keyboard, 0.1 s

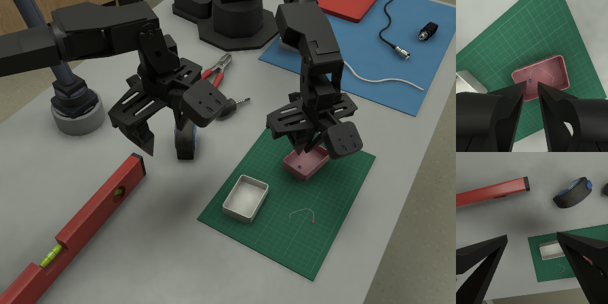R -96 511 470, 3 100 -1, 62 -1 79, 66. L 139 609 530, -1 100 2, 93 0 37, 15. Camera 660, 0 76 65, 100 0 0

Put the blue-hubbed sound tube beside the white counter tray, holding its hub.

-
